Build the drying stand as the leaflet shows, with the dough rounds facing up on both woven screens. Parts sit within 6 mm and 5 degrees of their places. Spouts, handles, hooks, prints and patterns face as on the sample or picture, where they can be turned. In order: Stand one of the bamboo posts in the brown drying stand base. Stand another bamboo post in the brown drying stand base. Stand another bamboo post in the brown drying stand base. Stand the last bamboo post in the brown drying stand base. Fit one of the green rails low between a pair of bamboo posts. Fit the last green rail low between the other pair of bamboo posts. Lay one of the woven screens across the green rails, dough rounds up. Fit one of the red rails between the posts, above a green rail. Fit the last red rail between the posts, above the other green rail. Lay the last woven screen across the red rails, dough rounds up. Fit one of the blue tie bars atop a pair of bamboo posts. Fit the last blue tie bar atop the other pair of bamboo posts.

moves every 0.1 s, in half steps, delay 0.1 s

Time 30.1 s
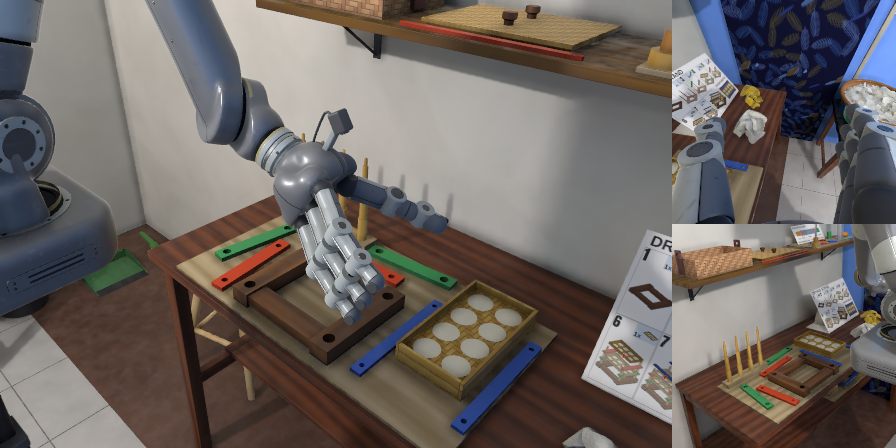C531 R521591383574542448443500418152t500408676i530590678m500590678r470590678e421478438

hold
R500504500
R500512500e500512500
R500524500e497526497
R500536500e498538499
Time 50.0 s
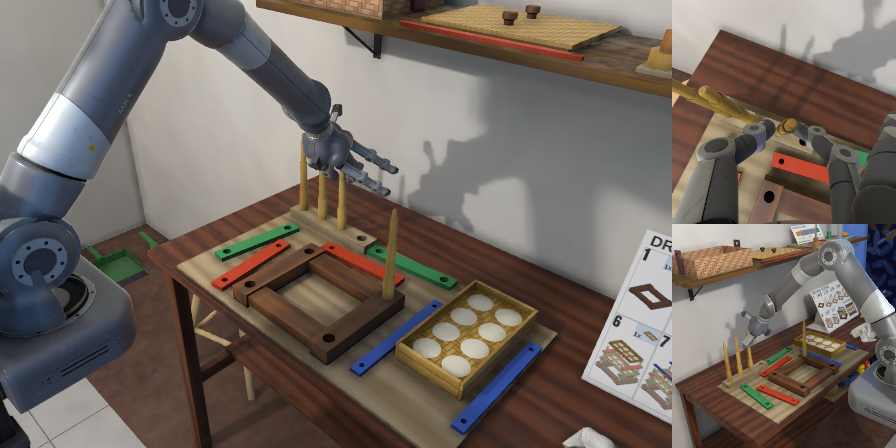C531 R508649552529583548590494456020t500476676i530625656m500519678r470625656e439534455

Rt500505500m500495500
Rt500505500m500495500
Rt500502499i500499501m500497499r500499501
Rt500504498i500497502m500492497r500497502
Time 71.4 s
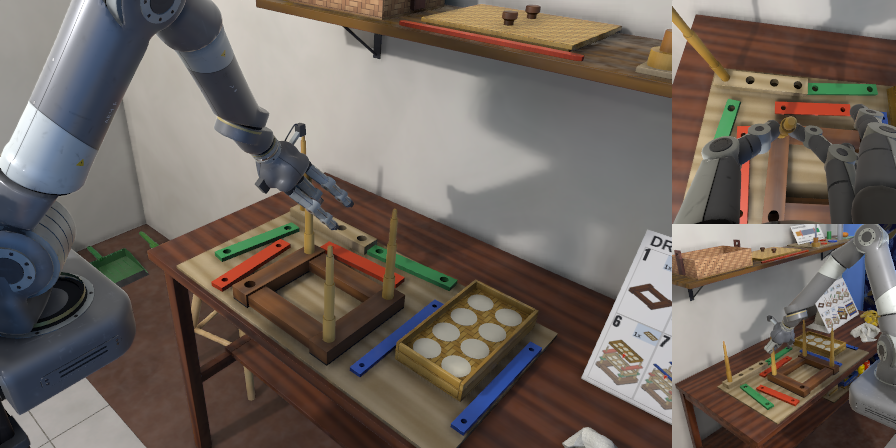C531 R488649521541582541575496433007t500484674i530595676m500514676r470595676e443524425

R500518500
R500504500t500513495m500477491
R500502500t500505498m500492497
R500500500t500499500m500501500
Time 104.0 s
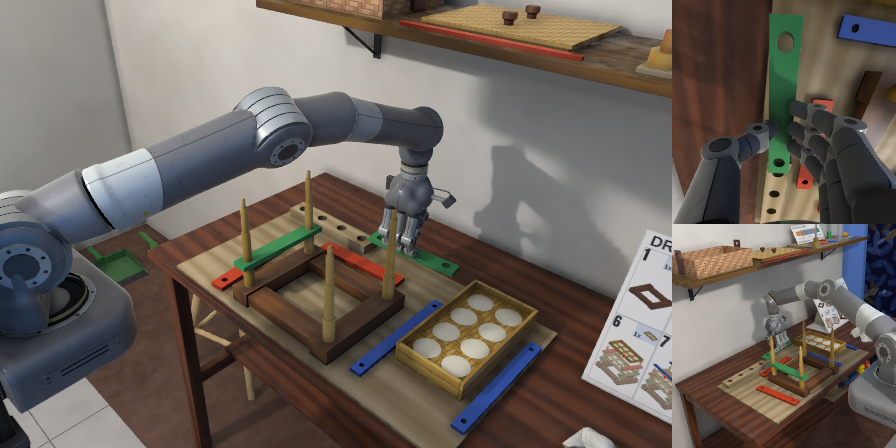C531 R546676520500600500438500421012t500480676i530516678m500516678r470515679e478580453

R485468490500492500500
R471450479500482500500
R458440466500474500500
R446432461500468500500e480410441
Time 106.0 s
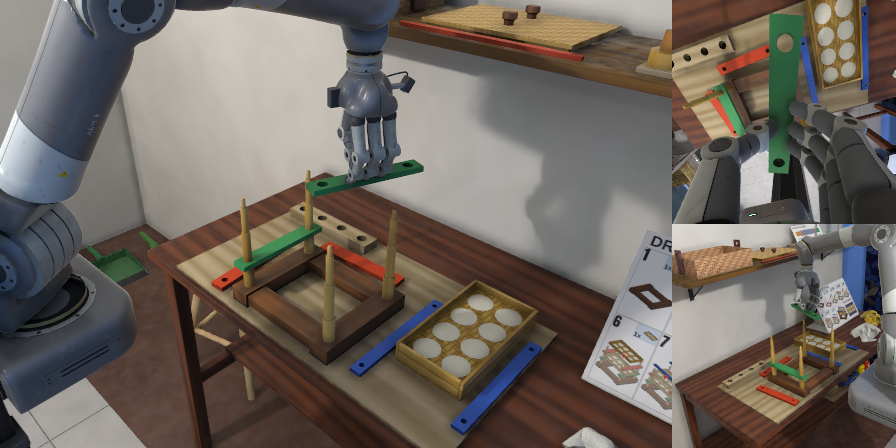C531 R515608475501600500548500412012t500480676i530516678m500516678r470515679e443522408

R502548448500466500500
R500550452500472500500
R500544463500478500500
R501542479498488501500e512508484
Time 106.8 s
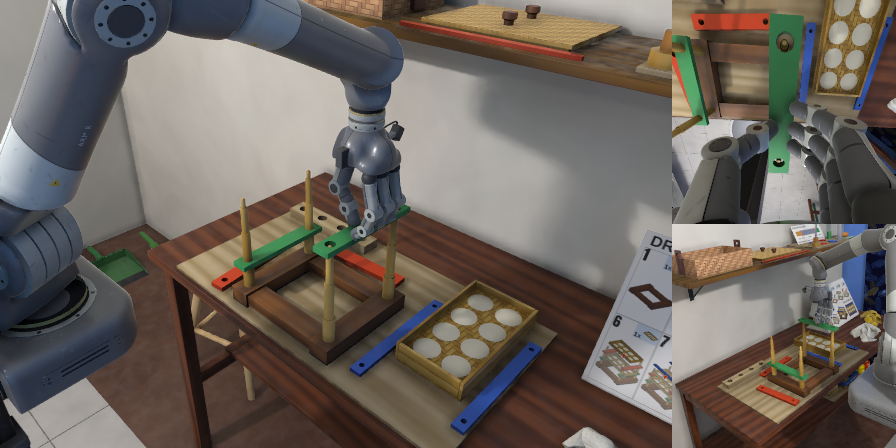C531 R515627461500600500573500431012t500480676i530516678m500516678r470515679e445524400

R499554498
R500548500e521514492
R500540500
R500524500
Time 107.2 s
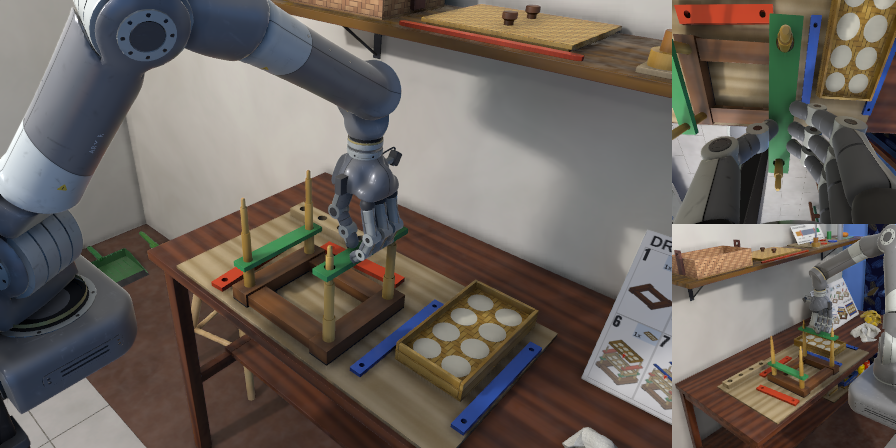C531 R515639461500600499572500431012t500480676i530516678m500516678r470515679e450527400

R500510500
hold
hold
R499502498502500499500
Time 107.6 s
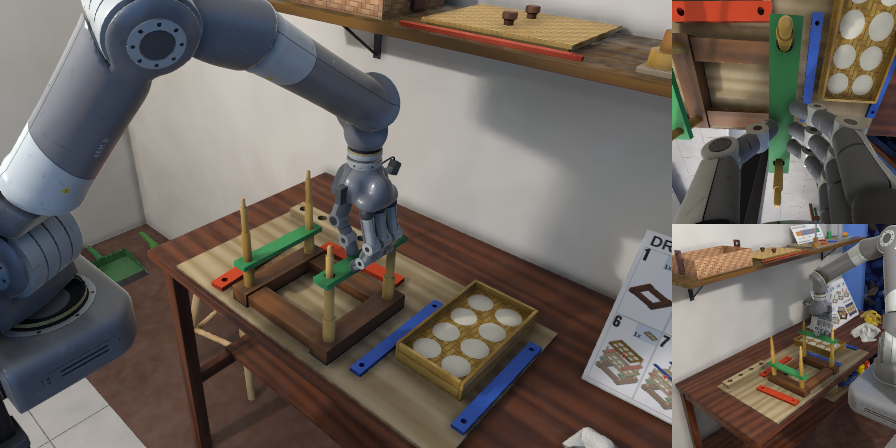C531 R515642461500600500572500431012t500480676i530516678m500516678r470515679e452529400

R498504499
R498504499
R500506500
R501510502
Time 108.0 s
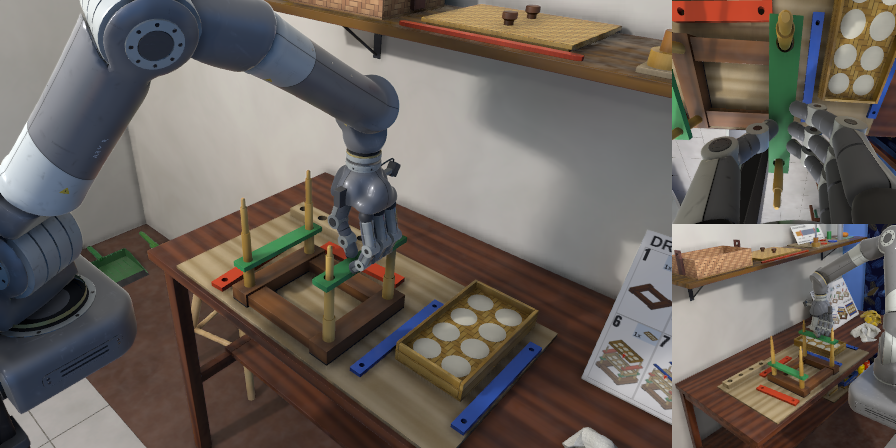C531 R515643461500600500572500431012t500480676i530516678m500516678r470515679e452528399

R500512500
R500508500
hold
hold
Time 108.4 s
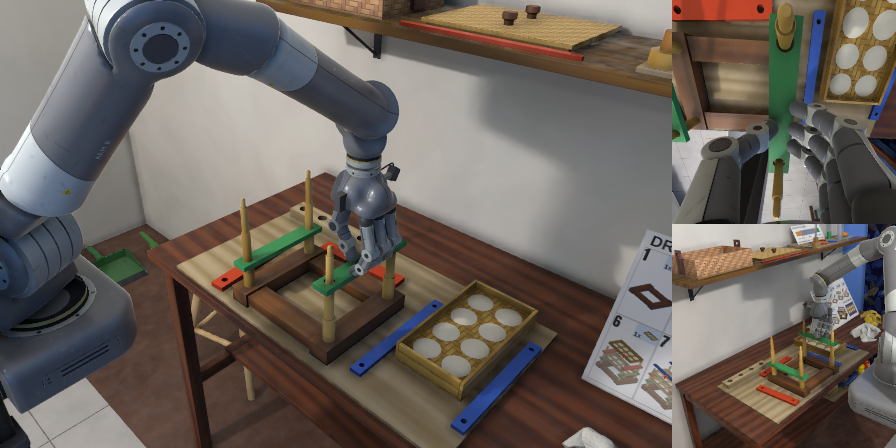C531 R515646461500600500572500431012t500480676i530516678m500516678r470515679e453529399

R500520500
R500542500
R500554500500498500500
R500554500e527522499
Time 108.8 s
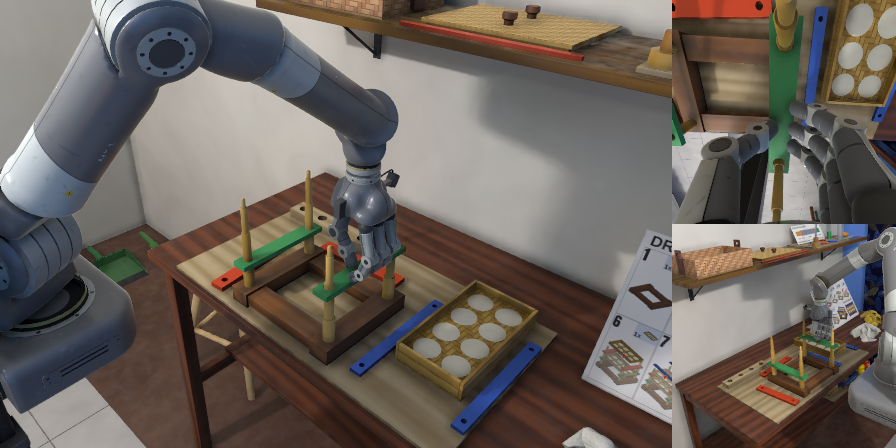C531 R515650461500600500572500431012t500480676i530516678m500516678r470515679e455531400

R499548498e524522498
R500538500e519516501
R499526502e511510503
R498518501e507506502
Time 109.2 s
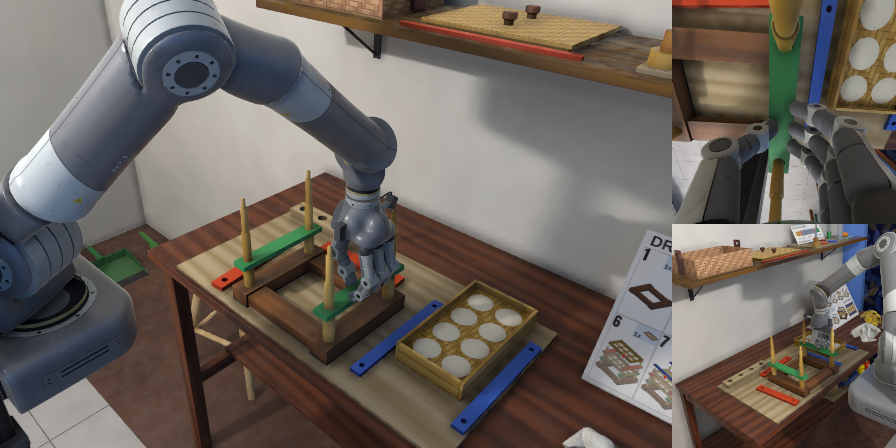C531 R515661461500600500573500432012t500480676i530516678m500516678r470515679e461536400

R499508498e502504499
hold
R500500500
hold
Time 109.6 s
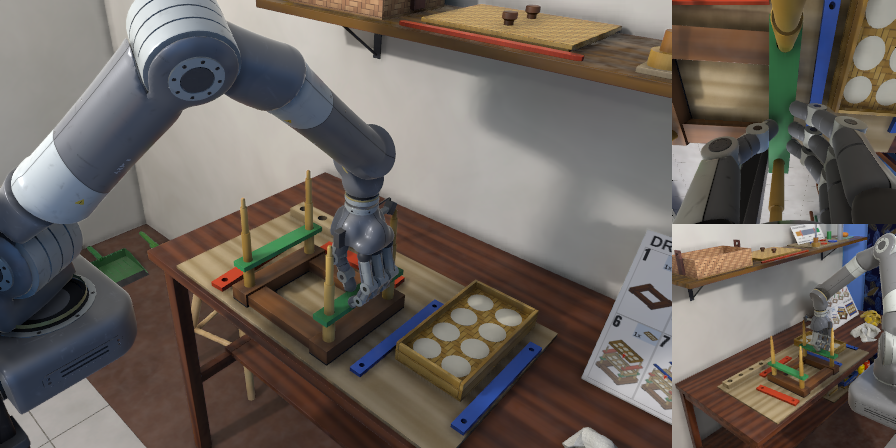C531 R515663461500600500573500432012t500480676i530516678m500516678r470515678e462537400

hold
Rt500513495i500494497m500495498r500494497
Rt500503498i500501499m500502499r500501499
Rt500496500i500506500m500506500r500506500
Rt500495500i500506500m500506500r500507500
Rt500494500i500506500m500505501
Rt500497500i500503500r500503500
Ri500501500
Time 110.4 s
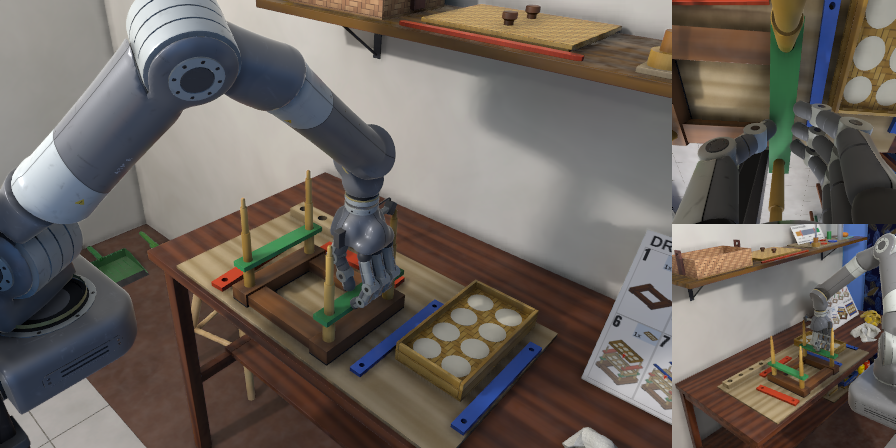C531 R515663461500600500573500432021t500477676i530521678m500521678r470521678e462537400

hold
hold
R504482499
R512466497t500496500i500504500m500504500r500504500
R531464492t500487500i500512500m500513500r500512500
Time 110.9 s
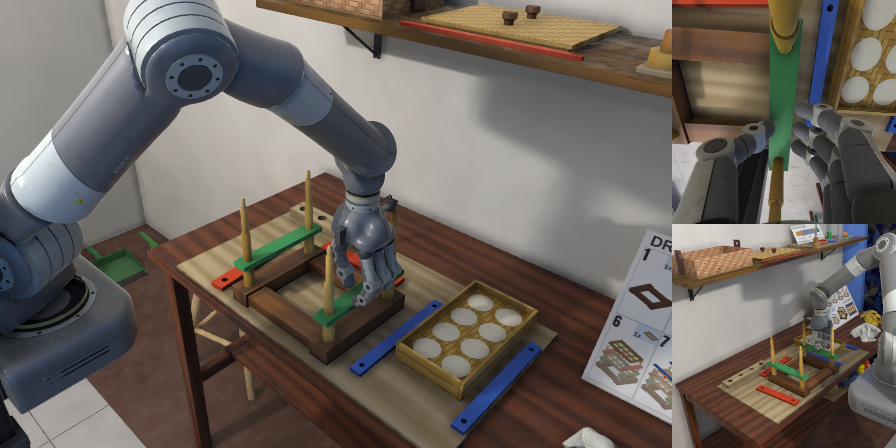C531 R515661461500600500573500432023t500476676i530522678m500522678r470522678e461536400

R553474488t500479500i500520500m500519500r500519500
R576474483t500474500i500526500m500526500r500526500
R590472482t500472500i500525500m500528500r500528500e532530495
R597476482t500471500i500528500m500529500r500529500e539538500
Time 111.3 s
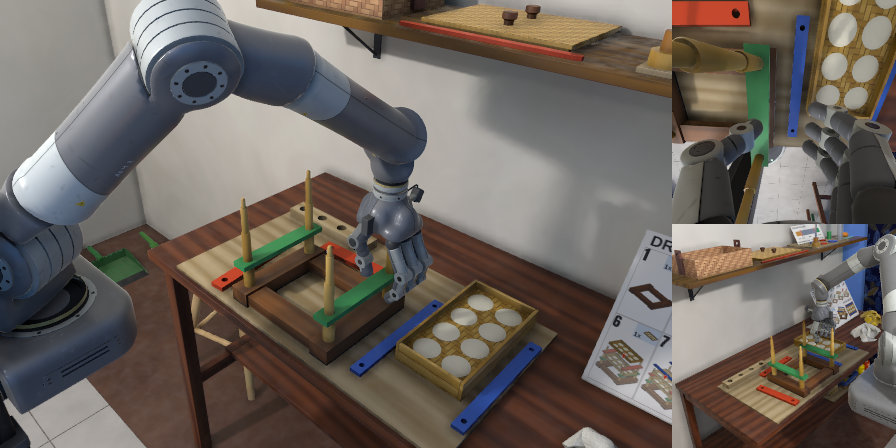C531 R529654457500600500573500432065t500455676i530544679m500544679r470544679e462538400

R601490481t500470499i500525499m500529499r500525499e542546509
R600510487498502499500t500469499i500530499m500526499r500528499e548558518
R596530495t500476500i500524500m500525499r500523500
R587552501499502496500t500485501r500516500
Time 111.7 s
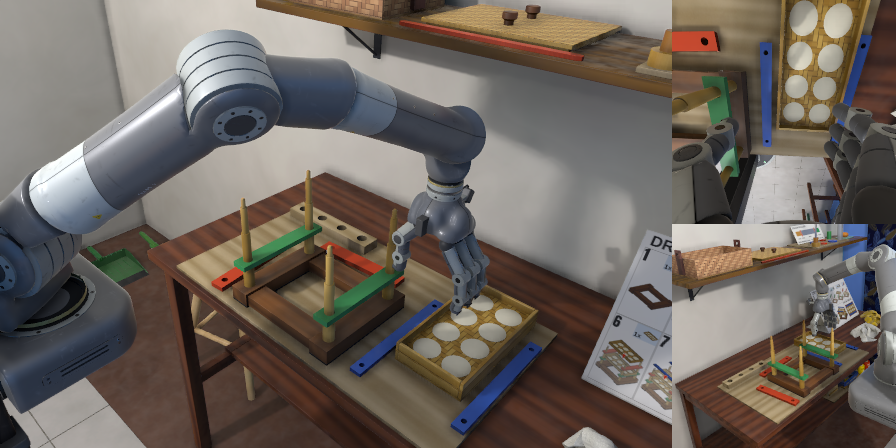C531 R551653454499600500572500431134t500421676i530578678m500578678r470578679e473548401

R579566508i500508500r500508500
R565568511t500497500
R553562511t500496499
R533552508
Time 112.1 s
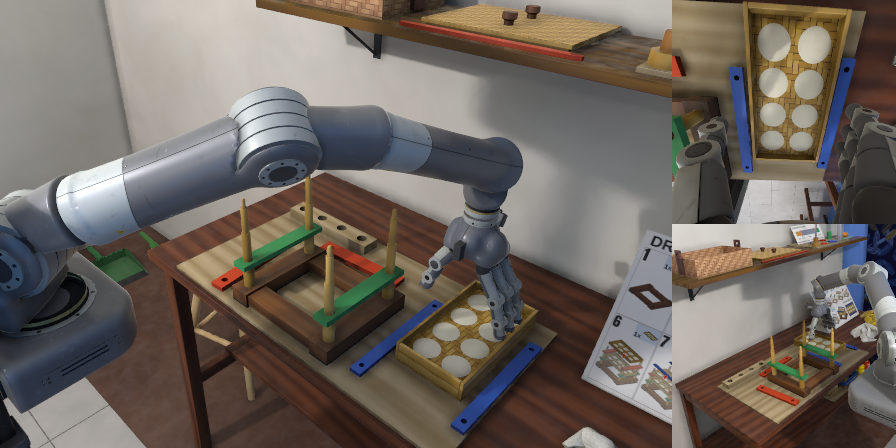C531 R567667455500600499572500431152t500410677i530590678m500591678r470590678e484566409

R516540504
R504526501
R500512500
hold
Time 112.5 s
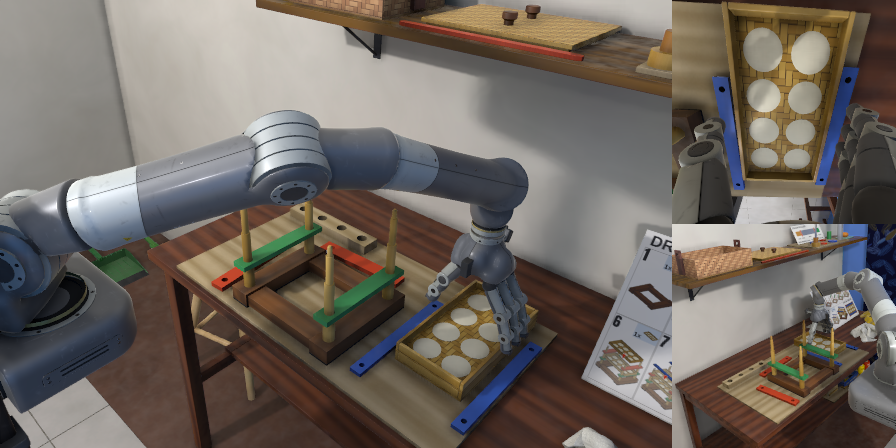C531 R571675456501600499572499431152t500407676i530591678m500591678r470590678e487575413

hold
hold
hold
R501516502
R501530502t500502500i500499500m500499500r500499500e508522500
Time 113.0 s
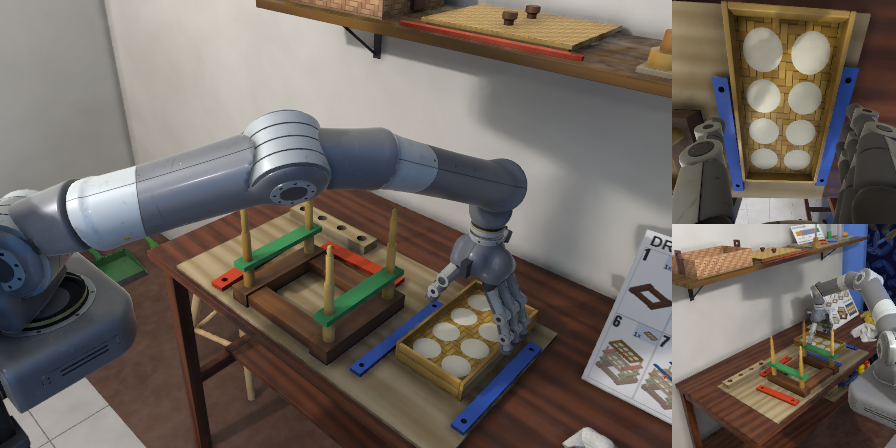C531 R570675456501600500572499431152t500407676i530591678m500591678r470590678e487575412

R502536501t500504502i500498501m500498501r500498501e508526498
R502530499t500502500i500498500m500497500r500498500
R498518501t500504502i500498501m500498501
Rt500508503i500496501m500496502r500496501
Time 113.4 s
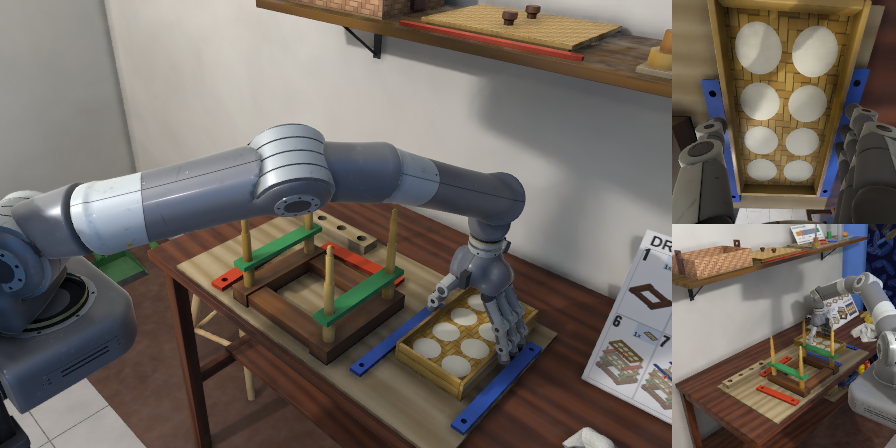C531 R571682456501600500572499431152t500409677i530589679m500589678r470589679e488579412

Rt500512504i500494502m500495502r500495502
Rt500508502i500496501m500496501r500497501
Rt500509502i500496501m500495501r500496501
R502498499t500507502
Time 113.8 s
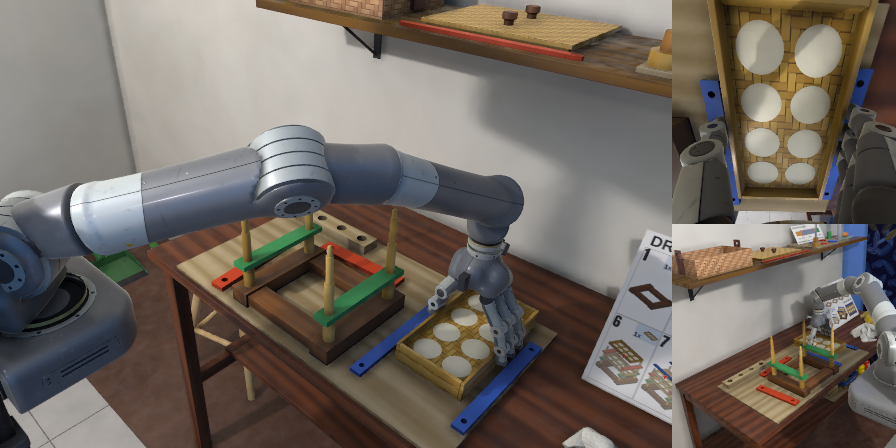C531 R571683456501600500572499431149t500414678i530587679m500587679r470587679e488579412

R500490500t500508502i500495501r500495501
R500478500i500494501m500495501
R500458500
R500446500
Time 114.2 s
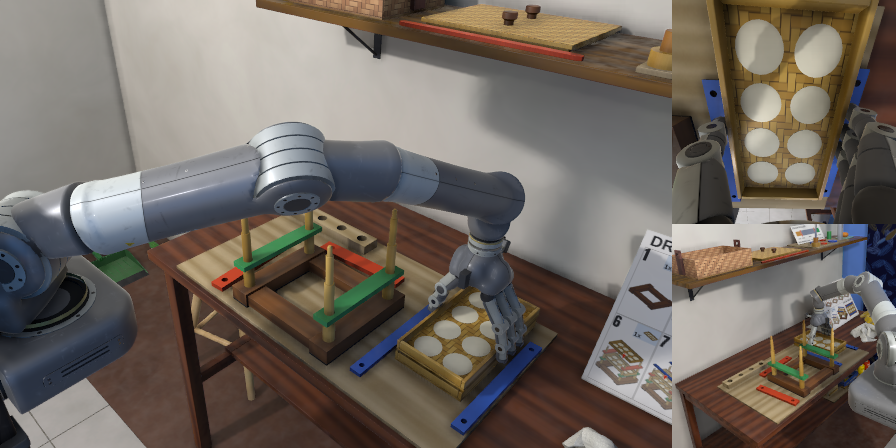C531 R571680456501600500572499431148t500414678i530585679m500585679r470585679e488578412

R500458500
R500478500
R500492500
hold
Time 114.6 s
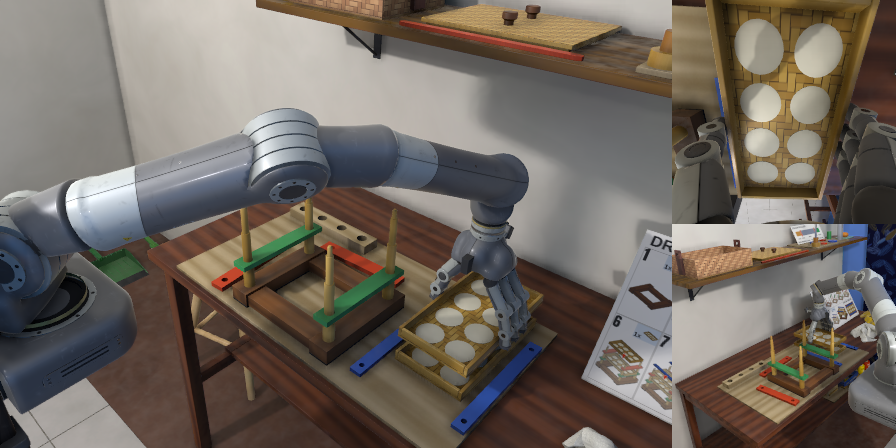C531 R571673456501600500572499431148t500414678i530585679m500585679r470585679e486574412

hold
R496468501500494500500
R490436503498484501500
R486410504500476500500e483456492
R483402507500470500500e481454491
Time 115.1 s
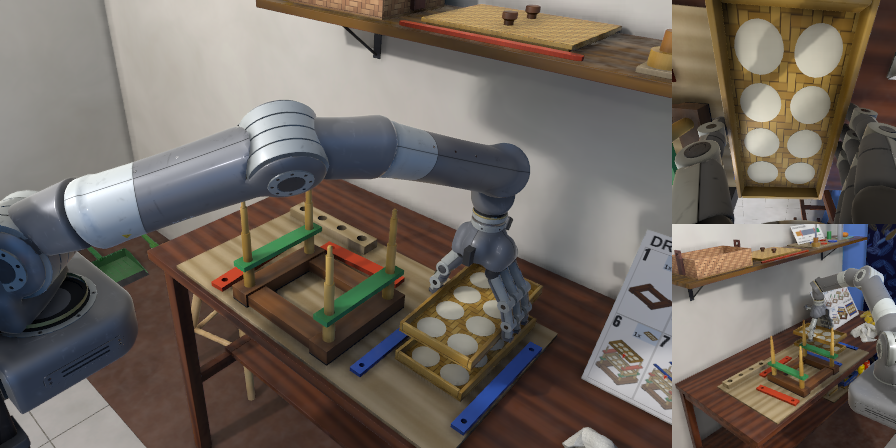C531 R570666456501600499576499435148t500414678i530585679m500585679r470585679e485570412

R483396507500466500500
R479396508500464500500
R473404509498464501500
R468414511499466502500
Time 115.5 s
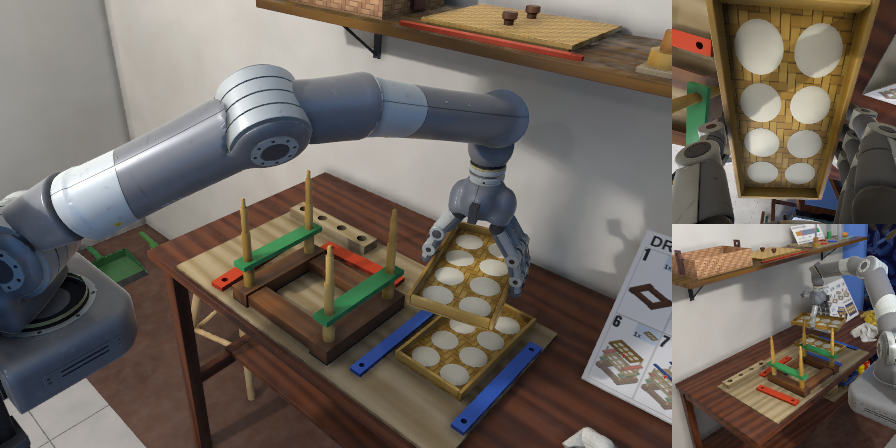C531 R566644458502600500590498456148t500414678i530585679m500585679r470585679e479559411

R461422515499466502500
R455428516500466500500e470456488
R445438519500466500500
R437450519499464502500
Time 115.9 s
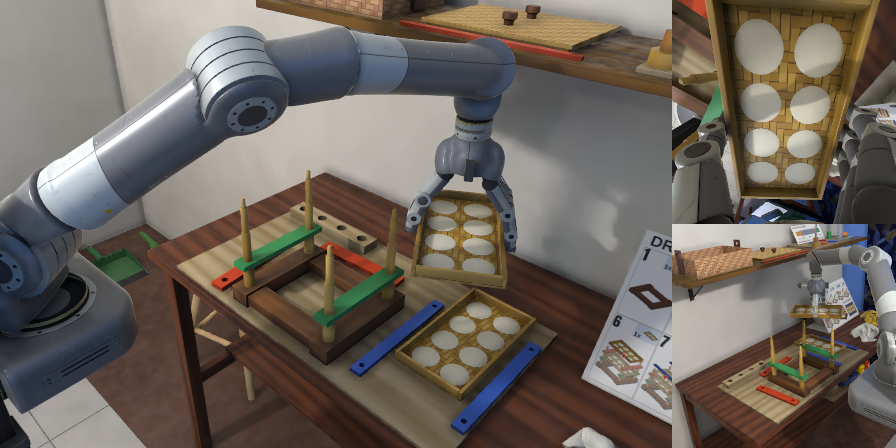C531 R558627461502600500598498482148t500414678i530585679m500585679r470585679e472548409

R430460525499464502500
R422466527500466500500
R416476527500466500500e456458483
R410484528501466502500e458462484
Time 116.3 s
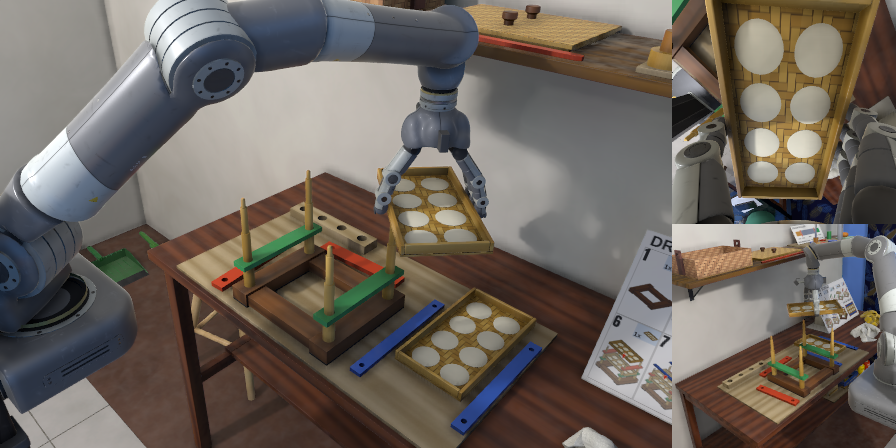C531 R543618466502600500599498510148t500414678i530585679m500585679r470585679e463537407

R407492531499466502500e458464489
R401494533499466502500
R399494534501466502500
R402496535501466502500
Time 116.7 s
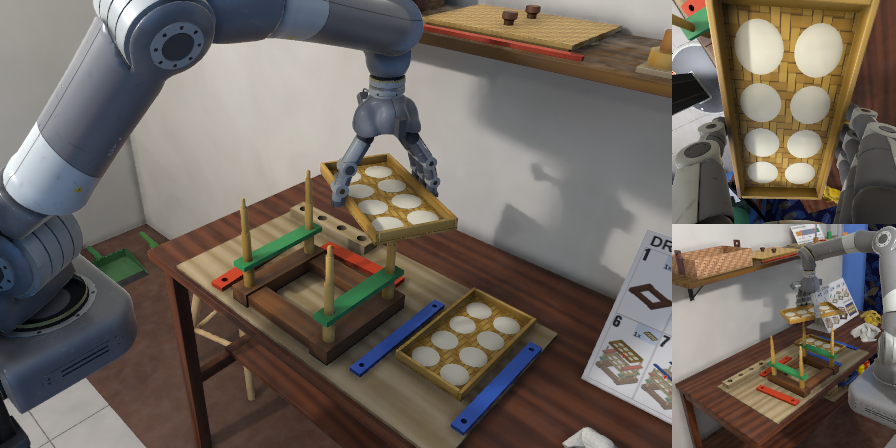C531 R522616473502600500593498536148t500414678i530585679m500585679r470585679e452529404

R411504532500466500500e468480496
R423514531500466500500e481488497
R439526529501468502500
R453534527501470502500
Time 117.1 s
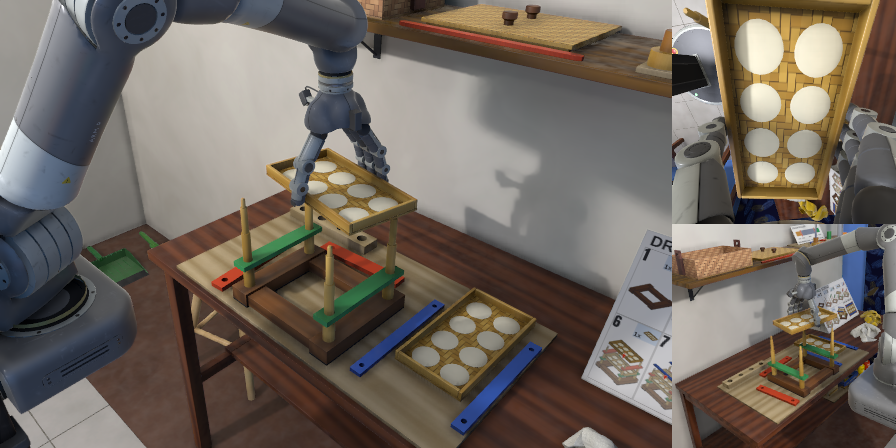C531 R502617481503600500580498560148t500414678i530585679m500585679r470585679e444523403

R472542518501480502500
R488548508501490502500
R496562501
R500576500e538524504
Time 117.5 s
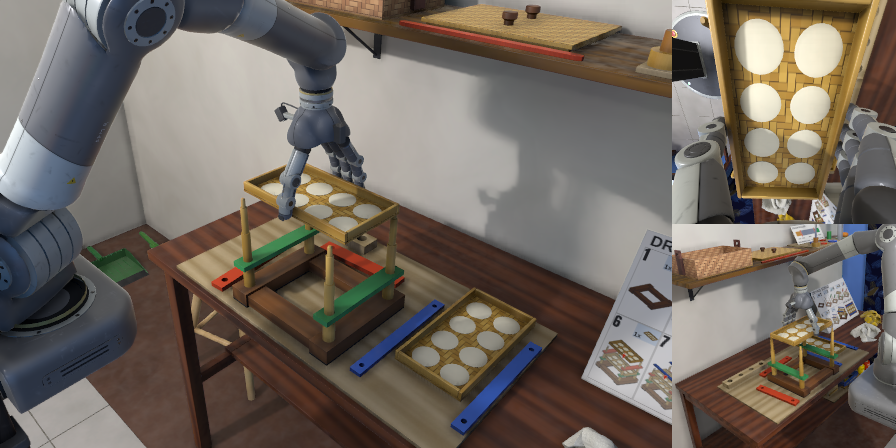C531 R495627485502600500569499572148t500414678i530585679m500585679r470585679e447525405

R500580500e541528505
R500582500e539530508
R498582501e538530510
R500578500e534530511
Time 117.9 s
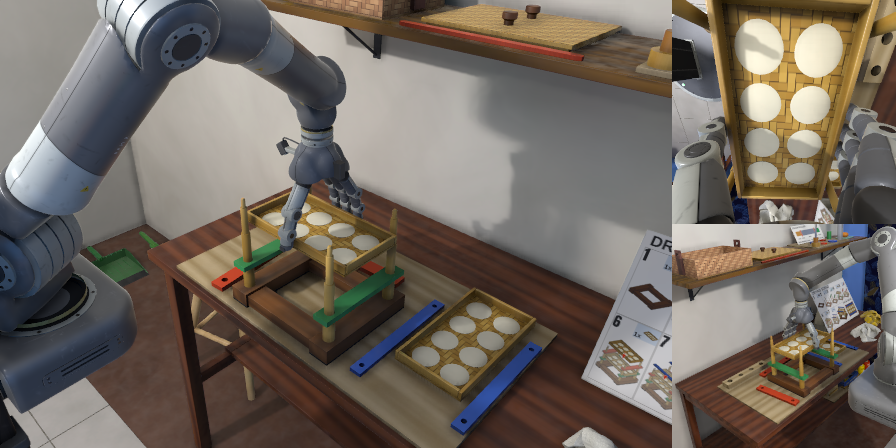C531 R495645485501600500569499572148t500414678i530585679m500585679r470585679e456531406

R499562498e528526511
R500546500e521520509
R500530500e514512507
R498518499e507508504
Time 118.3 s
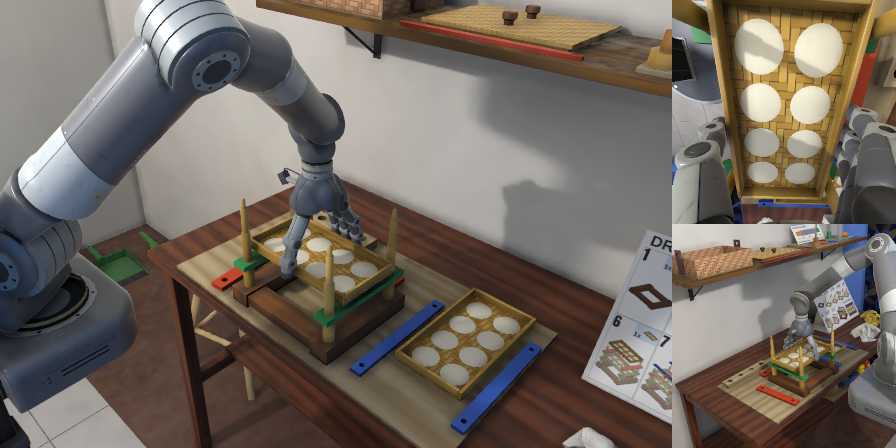C531 R495660485501600500569499572148t500414678i530585679m500585679r470585679e463537408

R499506498
hold
R500498500
hold
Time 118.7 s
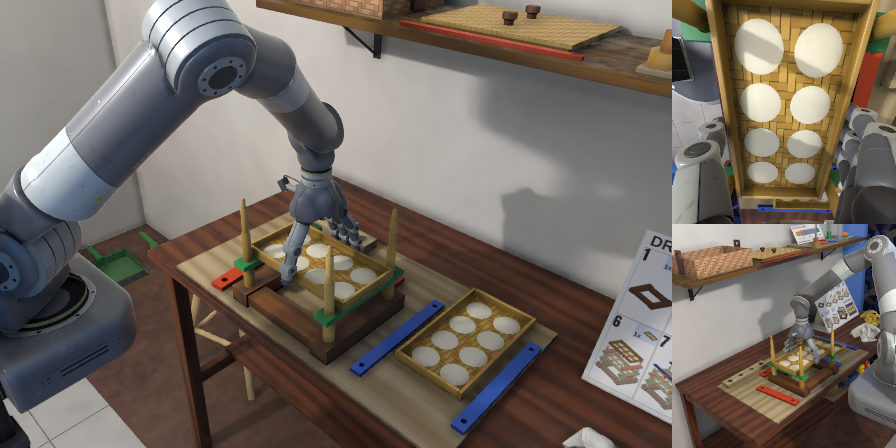C531 R495663485501600500569499572148t500414678i530585679m500585679r470585679e464538409

R500500500t500507502i500496502m500497501r500497501
Rt500502501i500499501m500499501r500499501
R500498500t500499500i500501500m500501500r500501500
Rt500498500i500502500m500502500r500502500
R500498500t500498500i500502500m500502500r500502500
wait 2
R502478501
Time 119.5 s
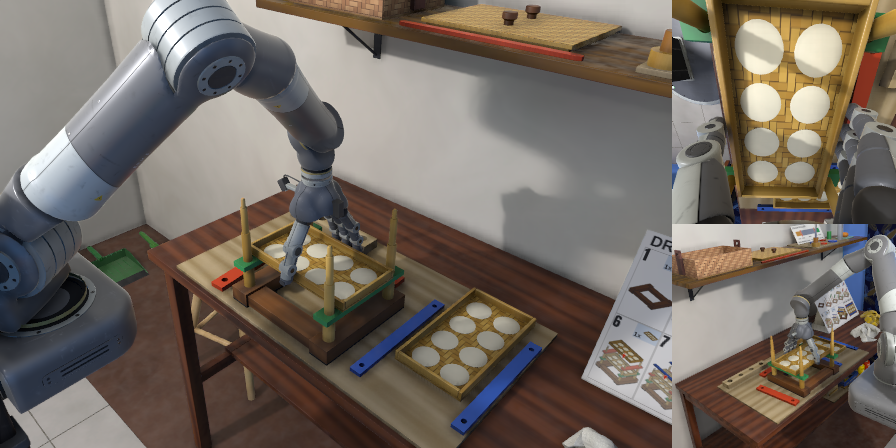C531 R495663485501600501569499572152t500411677i530588679m500588679r470588679e464538409

R508458506t500501499i500498499m500498499r500498499
R523448515t500509499i500490499m500490499r500490499
R539444523i500490499m500490499r500490499
R552438530498498501500t500509499i500490499m500490499r500490499e506506513
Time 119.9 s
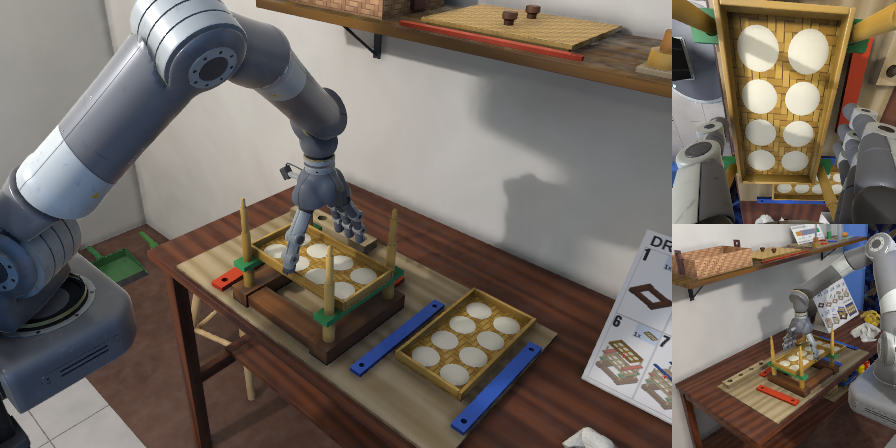C531 R497655487502600501569498572148t500413677i530584679m500585679r470585679e461536409

R555434533t500507499i500489500m500489500r500489500e511512518
R555442535500498500500t500507499i500488500m500488500r500489500
R554458537500496500500t500506499i500488500m500488500r500488500
R555482541500496500500t500507500i500488500m500489500r500489500
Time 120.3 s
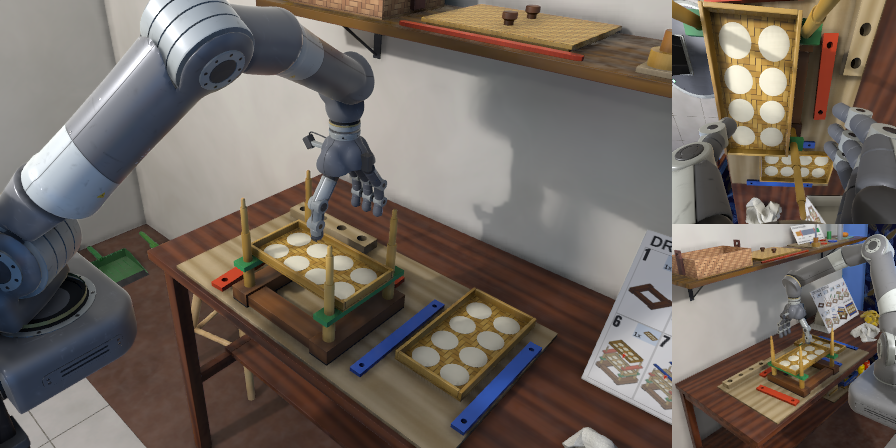C531 R509641494501600500568499573123t500424676i530570678m500570678r470570678e463538413

R554506546500496500500t500508500i500488500m500488500r500489500
R551530550500496500500t500508500i500488500m500488500r500488500
R545548550500496500500t500509500i500488500m500488500r500488500
R529566544t500510500i500488500m500488500r500488500e534560542
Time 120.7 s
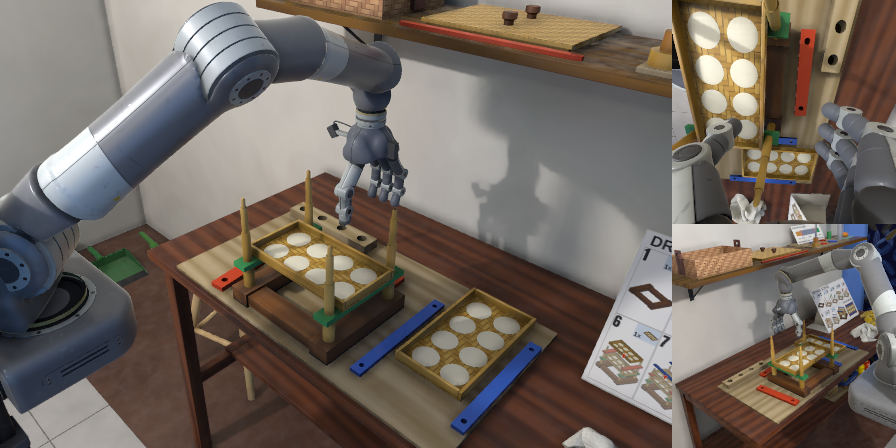C531 R521642504500600500566500576102t500431676i530556678m500556678r470557678e470547423

R514580536t500511500i500488500m500488500r500488500e530554533
R504588530t500511500i500488500m500488500r500488500e527552530
R498592530t500511500i500488500m500488500r500488500
R495594528t500510500i500488500m500488500r500488500
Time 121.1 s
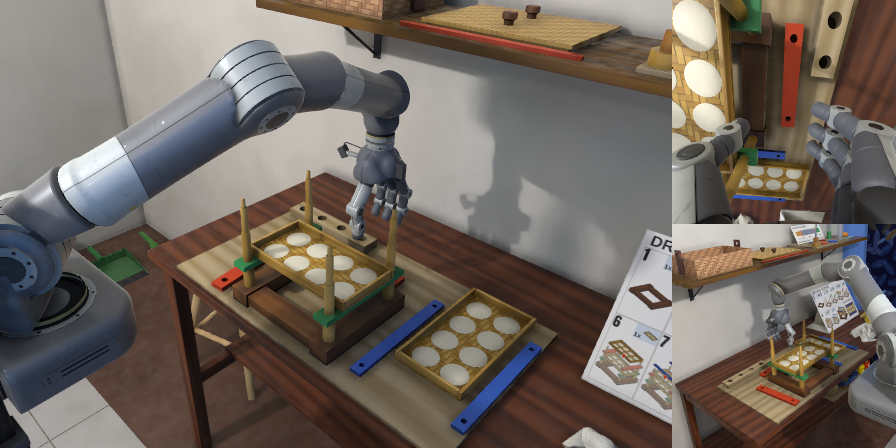C531 R525658512499600500565501576077t500442676i530542678m500543678r470543678e477559432

R496588524t500511500i500488500m500488500r500488500
R498570515t500512500i500488500m500488500r500488500
R500548506t500512500i500495500m500494500r500489500
R499526502t500512500i500495500m500495500r500494500
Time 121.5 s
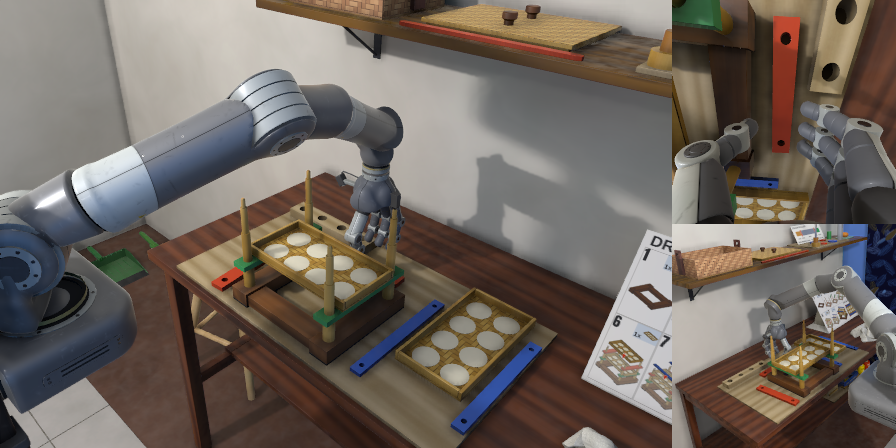C531 R525677517500600500565500576051t500454676i530528678m500529678r470529678e480570438

R498512501500498500500t500513500i500496500m500496500r500496500
Rt500513500
Rt500506500i500499500m500499500
Rt500503498i500497499m500497499r500498499
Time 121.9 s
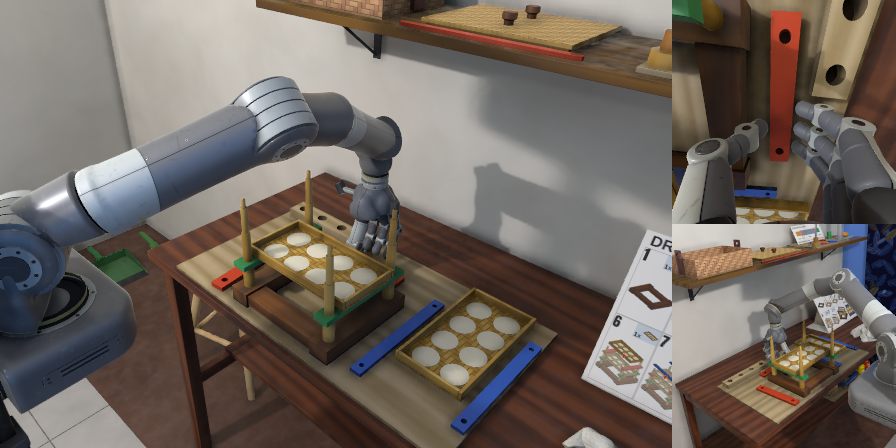C531 R525681518500600500564500577032t500468676i530523678m500523678r470523678e481572439

Rt500504500i500499500m500499500r500500499
R500502500t500504499i500498499m500498499r500498499e505506495
R500510500t500509498i500496499m500496499r500496499
R500518500t500513496i500494498m500493498r500494499
